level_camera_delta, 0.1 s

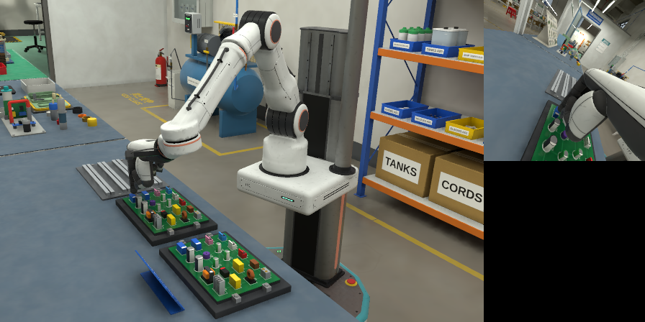R -277 541 1234, -25 95 21, -49 -31 82, 0, tips 30 62 114, 25 67 176, 9 62 105, -14 57 93, -32 55 84. Base. Camera 605, 1 35 94, 100 -3 0

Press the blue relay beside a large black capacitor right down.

R500502499500499501500t501501500i500502500m500500500r500500501l501500500 B500500500
